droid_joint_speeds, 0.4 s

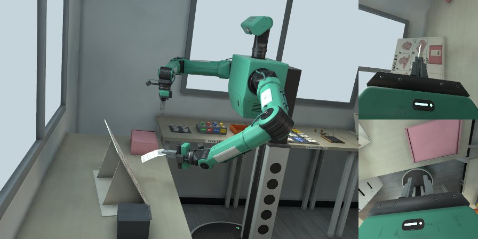R joints 84 34 -89 111 -96 90 -103, 518 -103 267, 0 -1 -100, 0 -100 1, 28. L joints 54 75 -106 115 -87 -37 66, 523 304 169, 84 -52 -13, -16 -1 -99, 0. Torso joints 757. Base. Camera 693 1786 737, -14 -96 -26, -99 11 12

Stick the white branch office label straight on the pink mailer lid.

[0.00, 0.00, 0.00, 0.00, 0.00, 0.00, 0.01, 0.74, 0.02, -0.48, -0.02, 0.12, 0.79, -0.17, -0.87, 1.00, 0.001, 0.000, 0.000, 0.000]
